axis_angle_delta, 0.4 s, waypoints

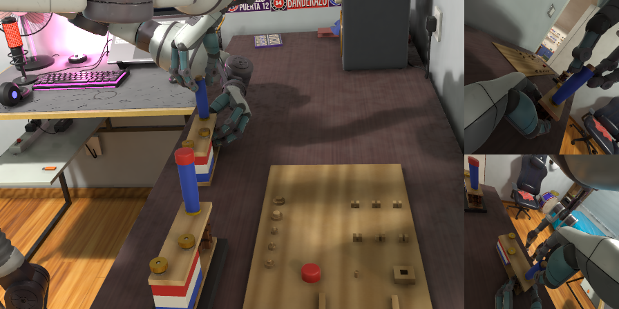R 573 194 185, 0 0 -100, -89 -45 0, 22, tips 22 36 154, 34 78 155, 9 79 155. L 581 199 44, -69 -61 -38, -67 74 1, 37, tips 22 -28 153, 29 -85 154, 6 -87 154. Base. Camera 666 -1069 634, -2 89 -46, 100 -2 -10

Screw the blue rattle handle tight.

right position: 0.0 0.0 0.0; rotation: 0.00 0.00 -1.00 30.6; gripper: 0.6; thumb: 0.0 0.9 -0.2; index: -0.1 -0.3 -0.1; middle: 0.0 -0.6 -0.2
left position: 0.0 0.0 0.0; rotation: -0.44 -0.71 -0.54 0.4; gripper: 2.3; thumb: 0.2 -1.6 -0.3; index: 0.1 0.9 -0.2; middle: 0.0 0.6 -0.2
base: 0.0 0.0 0.0
